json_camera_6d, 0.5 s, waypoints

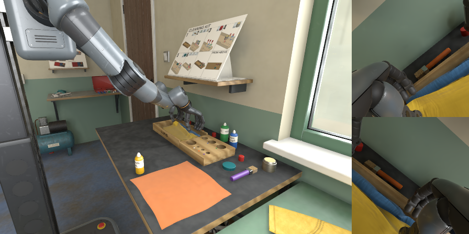R 91 59 1020, 0 96 29, 86 -15 49, 27, tips 17 25 123, 25 69 125, 6 69 125, -14 68 121. L 3 12 1169, 1 96 29, -86 16 -49, 28, tips 17 -24 123, 26 -69 124, 6 -69 124, -15 -69 121. Camera 417, -1 -96 -29
{"right": {"position": [0.091, 0.059, 1.020], "rotation": [-0.514, -0.250, 0.821, 0.858, -0.154, 0.490], "gripper": 0.027, "thumb": [0.017, 0.025, 0.123], "index": [0.025, 0.069, 0.125], "middle": [0.006, 0.069, 0.125], "ring": [-0.014, 0.068, 0.121]}, "left": {"position": [0.003, 0.012, 1.169], "rotation": [0.511, 0.248, -0.823, -0.860, 0.156, -0.486], "gripper": 0.028, "thumb": [0.017, -0.024, 0.123], "index": [0.026, -0.069, 0.124], "middle": [0.006, -0.069, 0.124], "ring": [-0.015, -0.069, 0.121]}}

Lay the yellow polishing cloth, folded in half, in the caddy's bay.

{"right": {"position": [0.077, 0.044, 1.006], "rotation": [-0.514, -0.248, 0.821, 0.858, -0.154, 0.490], "gripper": 0.027, "thumb": [0.017, 0.025, 0.123], "index": [0.025, 0.068, 0.125], "middle": [0.006, 0.069, 0.124], "ring": [-0.015, 0.069, 0.121]}, "left": {"position": [-0.011, -0.003, 1.155], "rotation": [0.510, 0.248, -0.824, -0.860, 0.156, -0.486], "gripper": 0.027, "thumb": [0.017, -0.025, 0.123], "index": [0.026, -0.068, 0.124], "middle": [0.006, -0.069, 0.124], "ring": [-0.015, -0.069, 0.121]}}
